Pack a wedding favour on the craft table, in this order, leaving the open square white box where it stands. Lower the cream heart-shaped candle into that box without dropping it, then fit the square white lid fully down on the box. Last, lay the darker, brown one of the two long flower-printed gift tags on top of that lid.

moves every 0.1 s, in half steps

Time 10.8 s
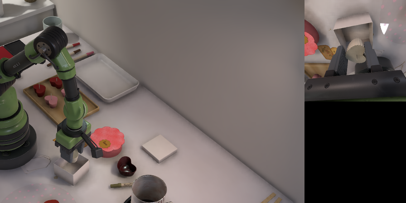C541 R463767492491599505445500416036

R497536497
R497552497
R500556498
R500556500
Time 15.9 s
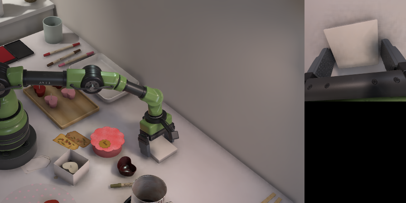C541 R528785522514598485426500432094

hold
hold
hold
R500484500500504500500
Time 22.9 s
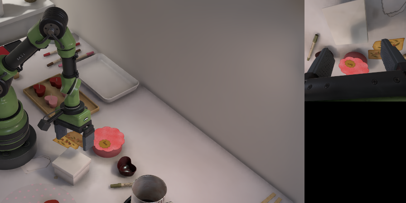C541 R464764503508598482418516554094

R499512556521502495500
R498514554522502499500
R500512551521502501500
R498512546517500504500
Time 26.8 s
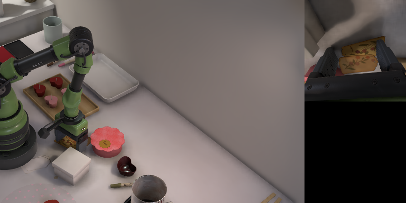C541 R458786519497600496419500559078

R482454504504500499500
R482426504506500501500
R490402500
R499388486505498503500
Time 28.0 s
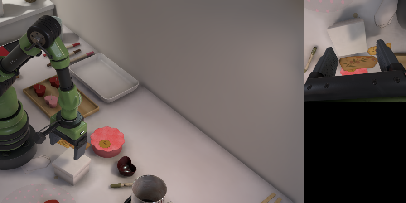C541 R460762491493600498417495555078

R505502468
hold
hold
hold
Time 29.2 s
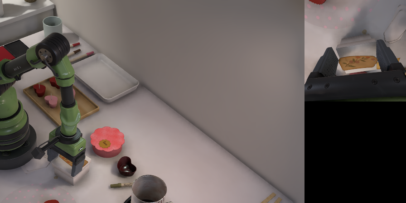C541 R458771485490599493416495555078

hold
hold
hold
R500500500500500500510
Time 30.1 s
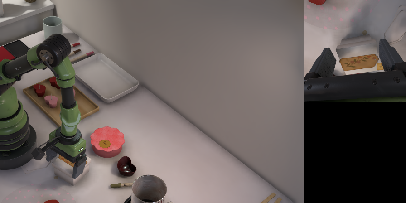C541 R458771484489599492416496555088

R500438498
R500420500
R500418500
R500426502
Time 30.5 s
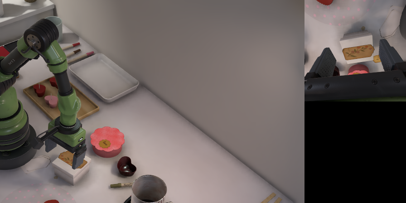C541 R458760484490599492416496555088

R500448502
R500470502
hold
hold
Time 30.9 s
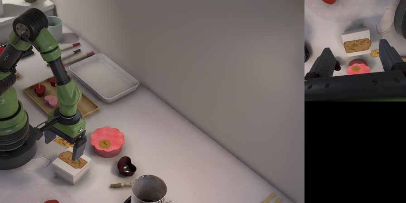C541 R458753485490599492416496555088

hold
hold
hold
hold
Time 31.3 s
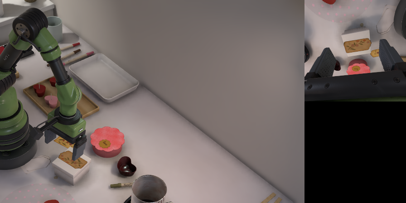C541 R458753485489599492416496555088

hold
hold
hold
hold
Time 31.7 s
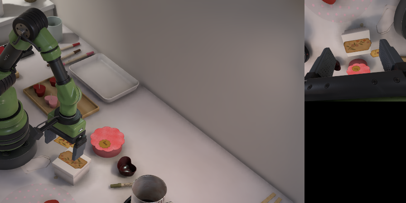C541 R458753485489599492416495555088

done
